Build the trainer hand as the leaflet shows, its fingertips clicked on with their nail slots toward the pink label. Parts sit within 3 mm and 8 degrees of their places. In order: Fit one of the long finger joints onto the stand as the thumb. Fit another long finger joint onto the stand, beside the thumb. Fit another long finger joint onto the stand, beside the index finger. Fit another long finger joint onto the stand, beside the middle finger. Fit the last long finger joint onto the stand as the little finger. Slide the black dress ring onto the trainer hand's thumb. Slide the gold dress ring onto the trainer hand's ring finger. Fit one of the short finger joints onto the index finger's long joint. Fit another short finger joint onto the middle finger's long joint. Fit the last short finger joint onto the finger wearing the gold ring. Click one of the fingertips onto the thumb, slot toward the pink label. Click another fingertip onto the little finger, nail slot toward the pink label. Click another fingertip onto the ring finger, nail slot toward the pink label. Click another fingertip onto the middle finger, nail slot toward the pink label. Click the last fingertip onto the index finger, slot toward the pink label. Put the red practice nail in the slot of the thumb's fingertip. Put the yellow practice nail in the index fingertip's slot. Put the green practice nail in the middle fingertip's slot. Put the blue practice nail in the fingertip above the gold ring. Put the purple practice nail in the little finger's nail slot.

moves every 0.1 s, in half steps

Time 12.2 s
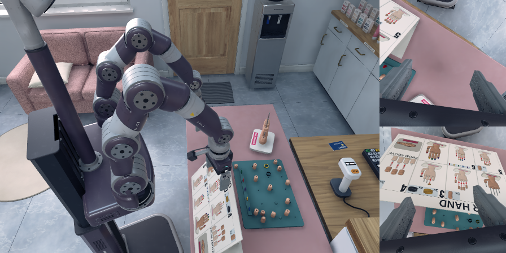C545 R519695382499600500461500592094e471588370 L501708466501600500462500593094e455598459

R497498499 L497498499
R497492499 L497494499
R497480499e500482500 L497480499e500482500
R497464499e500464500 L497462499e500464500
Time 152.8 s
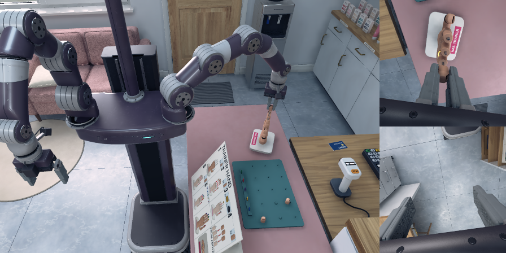C545 R383678368500600501600500505094e388572418 L597715497500600500406500534017e549613474

hold
hold
L498508496
L498516496500502500500
L497516499
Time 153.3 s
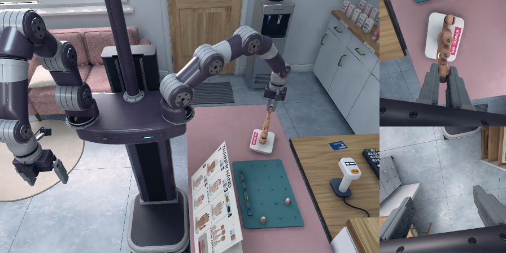C545 R383678368500600501600500505094e388572418 L597717497500600500406500534017e550614474

L498512501
L498508501
L497508499
L499506498
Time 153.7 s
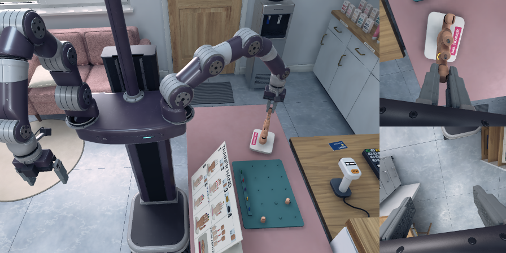C545 R383678368500600501600500505094e388572418 L597719497500600500406500535017e550616475

hold
L499502498
hold
hold
L499506498
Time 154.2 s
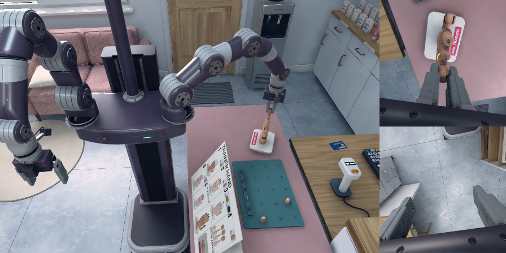C545 R383678368500600501600500505094e388572418 L597720497500600500406500535017e550616475

L499510498
L499512498
L499514498
hold
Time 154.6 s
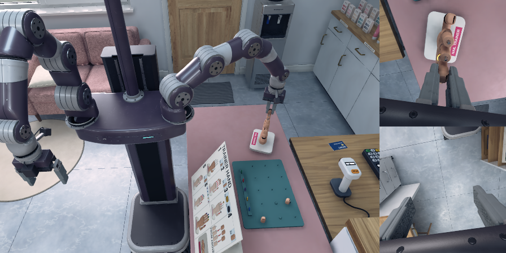C545 R383678368500600501600500505094e388572418 L597721497500600500406500535017e551617475

hold
hold
L499500498
L499496498
hold
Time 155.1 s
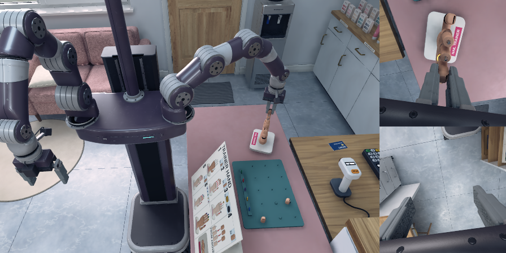C545 R383678368500600501600500505094e388572418 L597721497500600500406500535017e551617475

hold
hold
hold
L499498498500500500515
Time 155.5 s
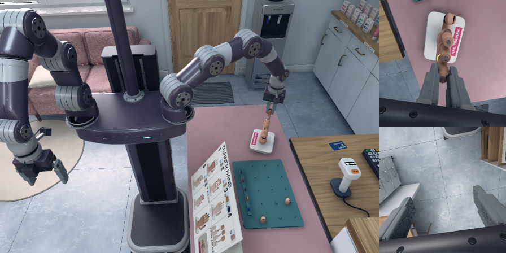C545 R383678368500600501600500505094e388572418 L597721497500600500406500535017e551617475

L499498498500500500511
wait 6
L497498499
hold
hold
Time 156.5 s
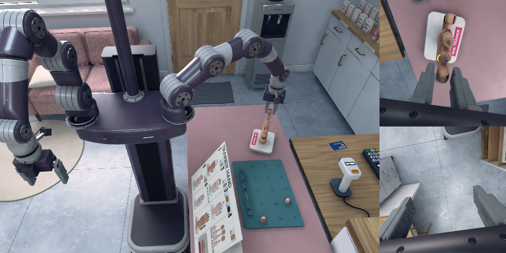C545 R383678368500600501600500505094e388572418 L597721497500600500406500535028e551617475

L497476499
L496454497
L497448488
L500452473
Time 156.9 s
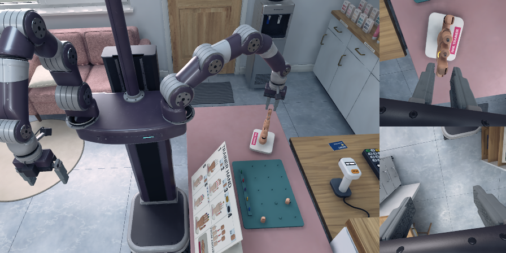C545 R383678368500600501600500505094e388572418 L597714496500600500406500535028e549611473

L503470447
L505490424
L507508403500502500500
L509518389
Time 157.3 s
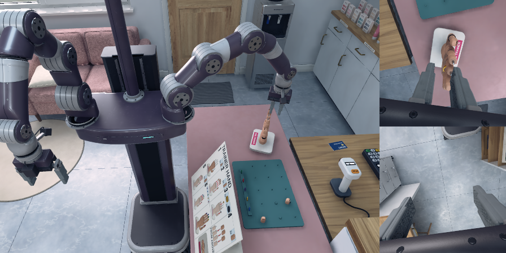C545 R383678368500600501600500505094e388572418 L598711481500600500406500535028e550607464

L508530387500502500500
L506540393500504500500
L506552397
L507560401497502499503
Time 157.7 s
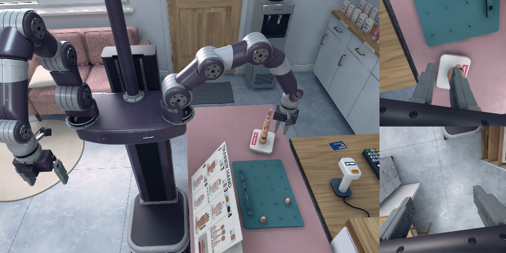C545 R383678368500600501600500505094e388572418 L600720457500600501407499537028e554611451

L507564403497504499500
L505564404
L507566403499504498500
L507566405
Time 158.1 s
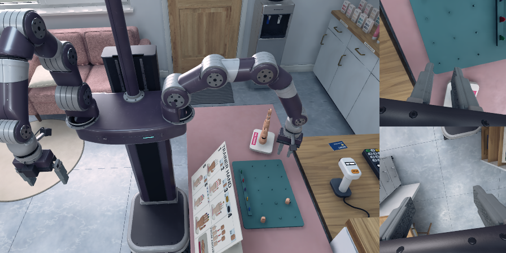C545 R383678368500600501600500505094e388572418 L602733438500600501408499539031e559623438

L507566403499502498500
L508566403499504498500
L509566404
L507564410
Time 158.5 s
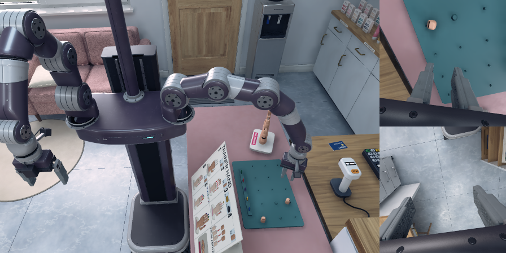C545 R383678368500600501600500505094e388572418 L604749414499600501409499541031e560639424

L505558422497502499500
L505550437
L503542461
L500532482
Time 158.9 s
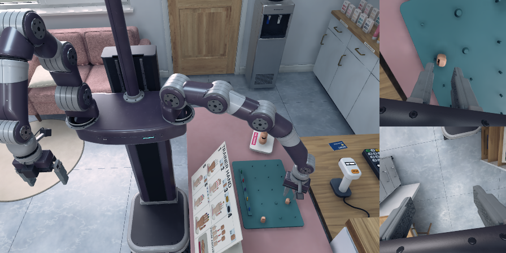C545 R383678368500600501600500505094e388572418 L605761400499600501409499542031e558655417

L500518496
hold
hold
hold
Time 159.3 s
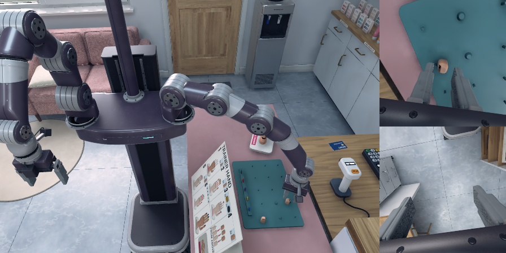C545 R383678368500600501600500505094e388572418 L605763399500600500409500542031e558658416

hold
hold
L499498503
hold
L499496503
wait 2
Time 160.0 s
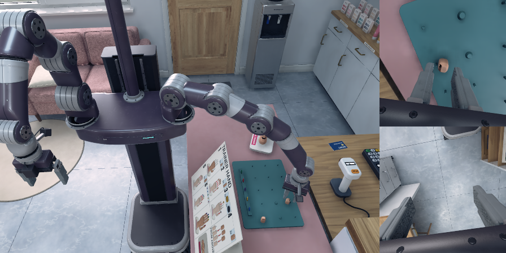C545 R383678368500600501600500505094e388572418 L606763399500600500409500542031e558658417

L496514502
L496528502
L498532501500498500500
L500528500
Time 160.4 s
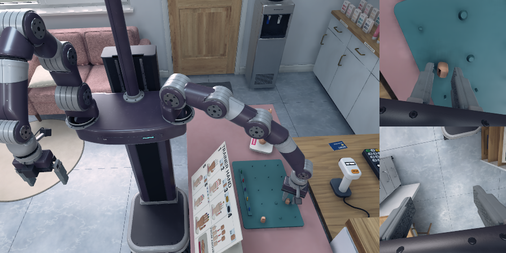C545 R383678368500600501600500505094e388572418 L605768399499600500409499541031e557664417

L496516502
hold
L498498501
hold
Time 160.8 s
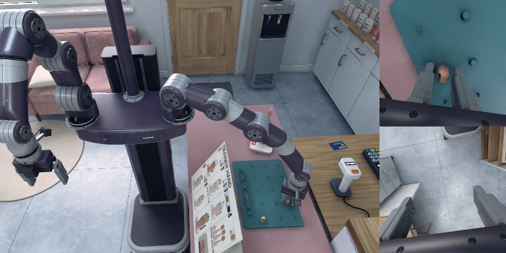C545 R383678368500600501600500505094e388572418 L605771399500600500409500541031e556667417

hold
L499498503499500498470
hold
L496496502500500500500
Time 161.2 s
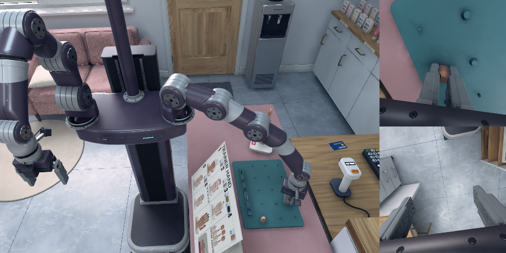C545 R383678368500600501600500505094e388572418 L606771399500600500409500541016e556667417

hold
L498498501
hold
hold
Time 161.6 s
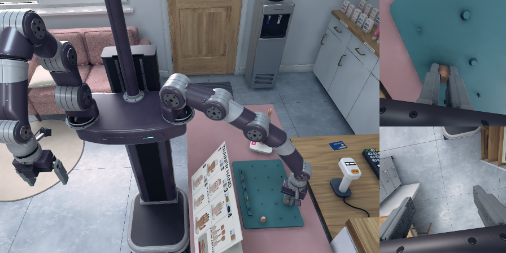C545 R383678368500600501600500505094e388572418 L605771399500600500409500541016e556667417

L499474503
L497448508500502500500
L494430529500512500500
L490422554501524502500
